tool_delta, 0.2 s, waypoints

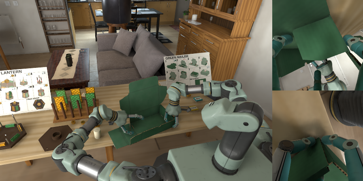R 238 784 786, 3 99 -13, -66 -8 -74, 13, tips 0 -14 145, 17 8 144, -7 9 144. L 0 745 763, 75 58 31, -40 3 91, 111, tips 0 64 147, 55 -32 147, -55 -32 147. Base. Camera 1605, 1 56 83, 100 -1 0

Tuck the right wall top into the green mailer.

R498498500492520501487t500500500i493498497m500498500 L508499508500499502516t500495500i531497492m500500500 B500500500
